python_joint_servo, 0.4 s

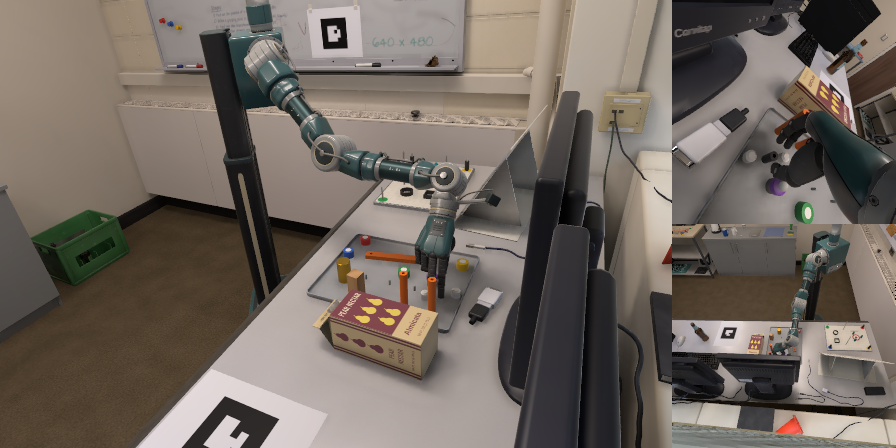R joints 33 39 18 43 -17 -86 84, 419 -691 798, -1 0 -100, -52 -85 0, 30, tips 15 25 125, 24 69 126, 7 69 126, -10 41 66, -22 39 60. Torso joints 725. Base. Camera 174 -1490 1420, 2 87 -49, 99 -8 -10
arm.servo_j([0.569, 0.686, 0.314, 0.758, -0.300, -1.496, 1.472])
arm.gripper.move(0.030)
arm.move_thumb(0.015, 0.025, 0.125)
arm.move_index(0.024, 0.069, 0.126)
arm.move_middle(0.007, 0.069, 0.126)
arm.move_ring(-0.010, 0.041, 0.066)
arm.move_little(-0.022, 0.039, 0.060)
torso.move(0.725)
base.move(0.000, 0.000, 0.000)

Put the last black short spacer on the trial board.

arm.servo_j([0.568, 0.684, 0.311, 0.752, -0.303, -1.486, 1.477])
arm.move_little(-0.021, 0.039, 0.060)
